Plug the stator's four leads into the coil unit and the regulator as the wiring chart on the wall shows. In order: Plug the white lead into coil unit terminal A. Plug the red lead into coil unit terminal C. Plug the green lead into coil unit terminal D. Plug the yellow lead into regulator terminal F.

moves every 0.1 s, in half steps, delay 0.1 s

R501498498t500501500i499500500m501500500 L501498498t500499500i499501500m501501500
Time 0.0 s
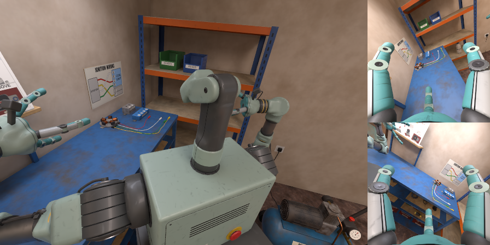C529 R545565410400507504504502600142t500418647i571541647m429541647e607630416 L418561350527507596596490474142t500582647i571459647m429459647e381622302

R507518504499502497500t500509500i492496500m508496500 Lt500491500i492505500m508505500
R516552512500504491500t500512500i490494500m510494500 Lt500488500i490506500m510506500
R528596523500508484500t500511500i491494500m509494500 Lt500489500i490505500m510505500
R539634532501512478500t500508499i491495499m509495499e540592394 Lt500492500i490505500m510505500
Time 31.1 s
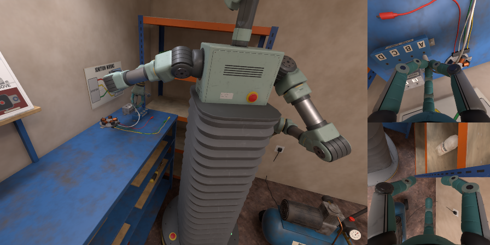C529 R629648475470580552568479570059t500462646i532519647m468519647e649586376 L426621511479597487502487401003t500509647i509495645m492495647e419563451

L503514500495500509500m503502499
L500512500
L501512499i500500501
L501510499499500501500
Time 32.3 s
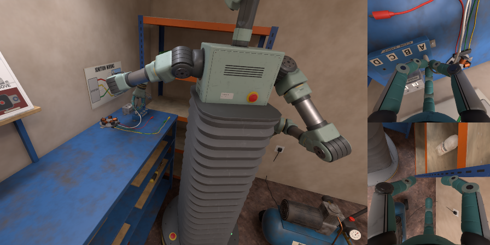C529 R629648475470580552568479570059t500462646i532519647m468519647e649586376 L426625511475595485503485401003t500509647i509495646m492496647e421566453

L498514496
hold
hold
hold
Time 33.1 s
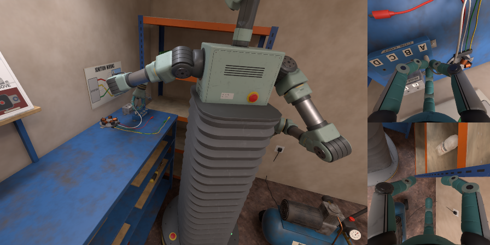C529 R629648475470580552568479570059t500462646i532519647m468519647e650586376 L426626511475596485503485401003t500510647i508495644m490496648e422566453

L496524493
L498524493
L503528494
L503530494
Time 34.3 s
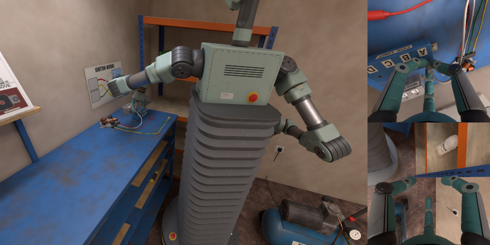C529 R629648475470580553568479570059t500462646i532519647m468519647e650586376 L426631511475595484503485401009t500511647i512494647m488495649e423570452

hold
L501492499
hold
hold
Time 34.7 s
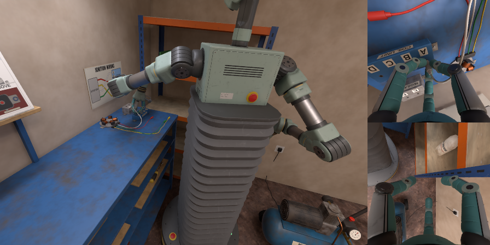C529 R629648476470580552568479570059t500462646i532519647m468519647e650586376 L426630511475595484503484401009t500510647i513494648m489494649e423569453

hold
hold
hold
hold
L501494499
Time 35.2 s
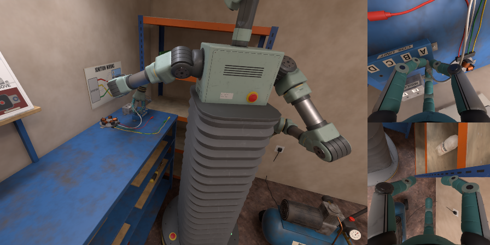C529 R629648475470580552568479570059t500462646i532519647m468519647e649586376 L426630511475595484503484401009t500510647i513493648m489494649e423569453

hold
hold
hold
Lt500497499m505503497
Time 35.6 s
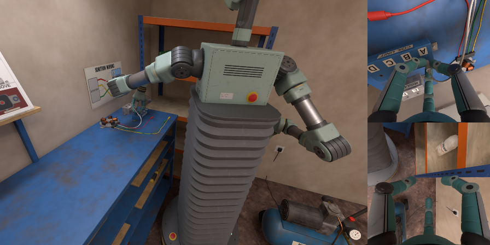C529 R629648475470580552568479570059t500462646i532519647m468519647e649586376 L426630511475595484503484401009t500510647i513493648m489494649e423569453

Lt500500499i498500498m503501497
Lt500505499i501499498m498499498
Lt500508499i503498498m494497498
Lt500508499i503498499
L501498499t500505500m495497500
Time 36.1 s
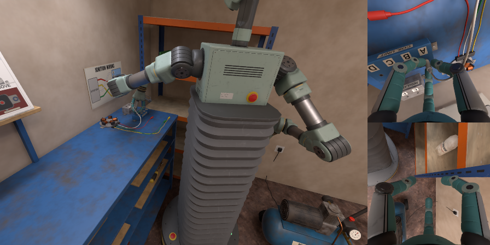C529 R629648475470580552568479570059t500462646i532519647m468519647e649586376 L426630511475595484503484401014t500514647i514492646m488493647e423569453

hold
Lm499499500
hold
hold
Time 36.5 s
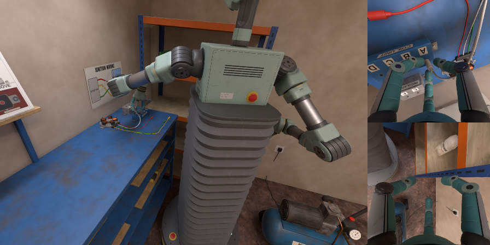C529 R629648475470580552568479570059t500462646i532519647m468519647e649586376 L426630511475595484503484401022t500519646i517491646m483490646e423569453

L501496499501500499500
L500492497505500491500
L500486497511498483500
L497478494518498473500
L497474494523498464500
L497478494523500464500
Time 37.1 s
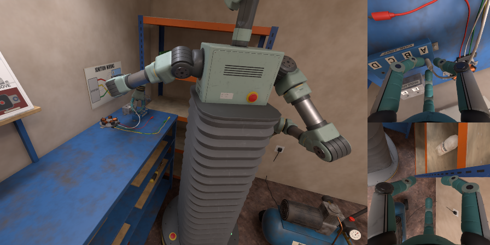C529 R629648476470580552568479570059t500462646i532519647m468519647e649586376 L426629511481597488503488401022t500519646i517491646m483490646e421568450

L498488496520500470500i499500500
L500500497514500480500
L501506499508500488500
L501506499
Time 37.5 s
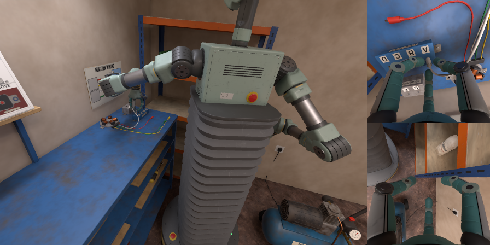C529 R628648475470580553568479570059t500462646i532519647m468519647e649586376 L426627511498600498502498400022t500519646i517491646m483490646e418565442

hold
L501500499
hold
hold
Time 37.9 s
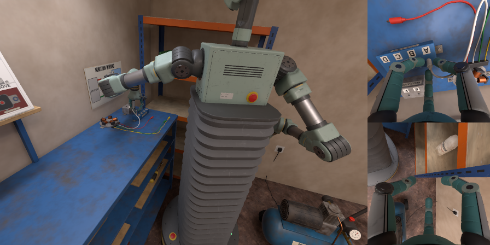C529 R629648475470580552568479570059t500462646i532519647m468519647e649586376 L426628511500600500502500400022t500519646i516491646m483490646e418566441

hold
hold
L504498498
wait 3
L501498499
hold
hold
Lt500496500i497501500m503502500
Lt500495500i496502500m504502500
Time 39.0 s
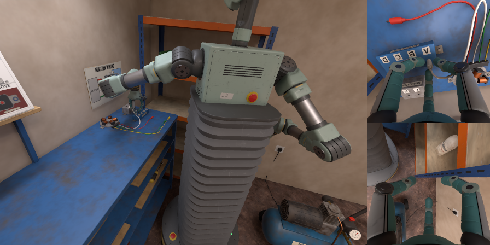C529 R629648475470580552568479570059t500462646i532519647m468519647e649586376 L426628511500600500502500400022t500519646i516491646m483490646e418566441

Lt500495500m504502500
Lt500495500i496502500m504502500
Lt500495500i496502500m504502500
Lt500495500i496502500m504503500
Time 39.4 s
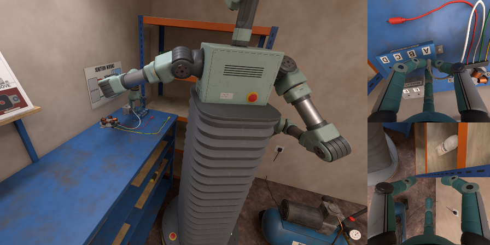C529 R629648475470580552568479570059t500462646i532519647m468519647e649586376 L426628511500600500502500400013t500514647i512493646m487492646e418566441

Lt500501500i496502500m500501500
Lt500493497i492505496m508505496
Lt500480489i478513484m523514484
Lt500471481i469518472m533519472
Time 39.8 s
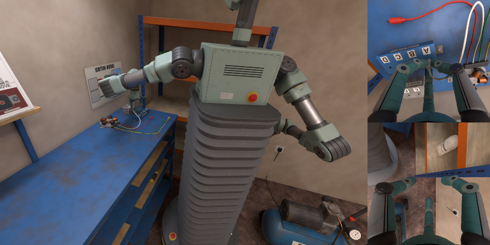C529 R629648475470580552568479570059t500462646i532519647m468519647e649586376 L426628511500600500502500400008t500512647i509494647m488493647e418566441

Lt500477486i474515479m528516478
hold
Lm527517479
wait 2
L503500497
L503504497
L503508497
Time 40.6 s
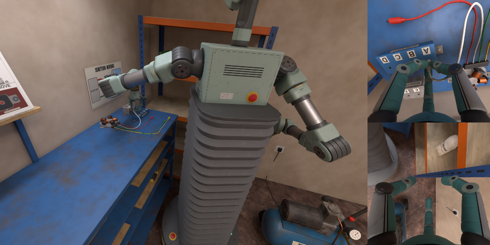C529 R628648475470580552568479570059t500462646i532519647m468519647e650586376 L426628511500600500502500400005t500510646i508495646m490493647e418566441

L501512499t500477485i473516478m529518477
L501516499t500474483i470518474m532519473
L501520499t500472480i468519470m534521469
L503522497t500471479i467520468m535522467
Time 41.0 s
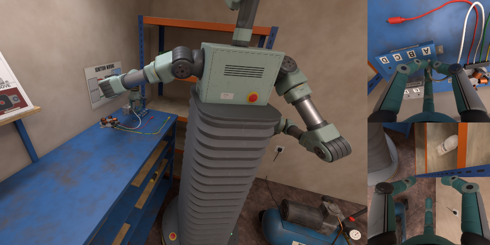C529 R629648475470580553568479570059t500462646i532519647m468519647e649586376 L426629511500600500502500400005t500509646i508495645m490493646e418566441

L503524497
L501528496
L501530496
hold
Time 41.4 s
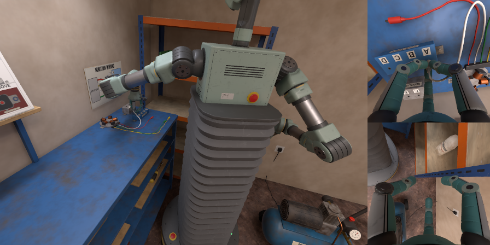C529 R629648475470580553568479570059t500462646i532519647m468519647e650586376 L426630511500600500502500400004t500509645i508495645m490493646e418567441

L500522497
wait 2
L500514497
L500506497e504508498
L500500497
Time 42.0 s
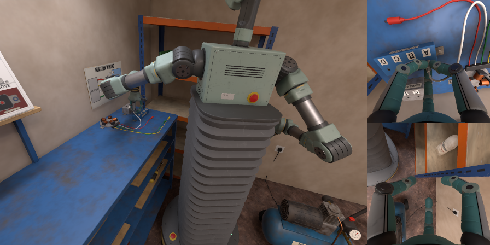C529 R629648475470580553568479570059t500462646i532519647m468519647e650586376 L426630511499600501502501400004t500509645i508495645m490493646e419567441

L500496497
L500494497
hold
hold
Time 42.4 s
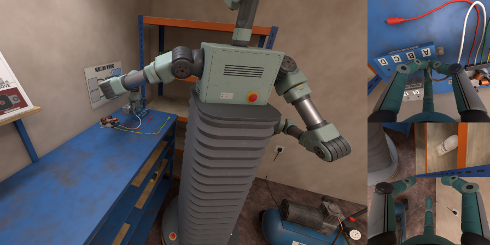C529 R629648475470580552568479570059t500462646i532519647m468519647e650586376 L426630511500600500502500400004t500509646i508495645m490493646e419568441

Lt500476484i472517476m530519475
Lt500479487i475515480m527517479
L501496499
Li476515481m526517480
Lt500490493i486509489m516511488
Lt500512500i508496499m494498498
Lt500526501i523487501m479489500
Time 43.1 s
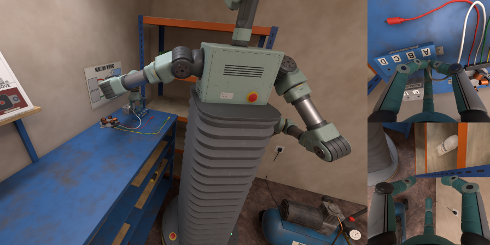C529 R629648475470580552568479570059t500462646i532519647m468519647e649586376 L426630511500600500502500400005t500510646i508495646m490493646e419567441

Lt500528501i526485502m476487501
Li520488502
Lt500507499i509495500m491495500
Lt500501500i502499500
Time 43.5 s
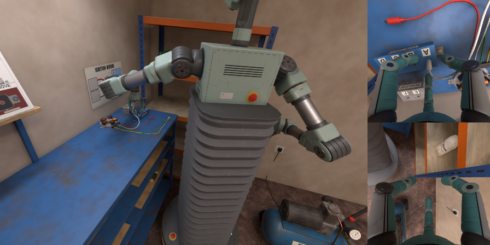C529 R629648475470580552568479570059t500462646i532519647m468519647e649586376 L426630511500600500502500400057t500538647i531482647m469482647e419567441

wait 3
L501496499
L503490500
L511470505
L526448511500498500500
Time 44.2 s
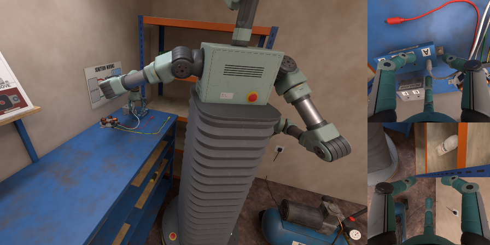C529 R629648475470580552568479570059t500462646i532519647m468519647e649586376 L426630511500600500502500400061t500539647i533481647m466480646e419567441

L550434517500486500500
L571434518500472500500
L582454512500454500500
L582476503501442499500
